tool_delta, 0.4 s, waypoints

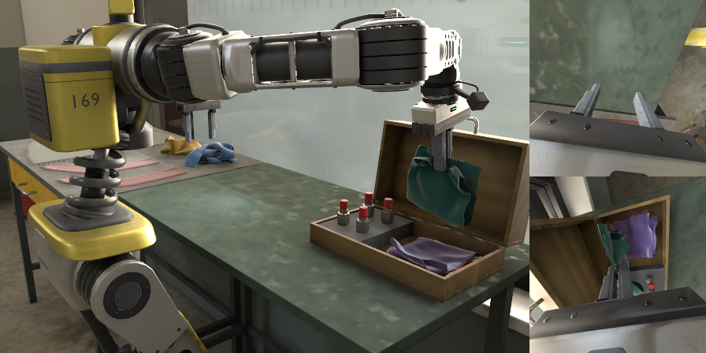R 329 242 910, 14 98 11, -77 18 -61, 5. L -178 276 1343, 0 100 0, -83 0 -56, 60. Base. Camera 1207, 0 28 96, 100 1 0

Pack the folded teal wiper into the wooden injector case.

R505482576521500501499 L500500500 B500500500
